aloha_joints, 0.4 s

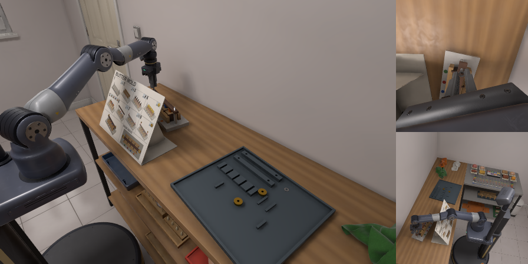R joints -22 74 14 0 91 93, 693 252 134, 0 0 -100, 95 32 0, 15. Torso joints 575. Base. Camera 70 -826 649, 55 61 -57, 74 -67 0
[-0.379, 1.295, 0.246, 0.000, 1.597, 1.623, 0.14, 0.575, 0.000, 0.000, 0.000]

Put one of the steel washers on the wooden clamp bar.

[-0.379, 1.295, 0.270, 0.000, 1.572, 1.623, 0.11, 0.575, 0.000, 0.000, 0.000]
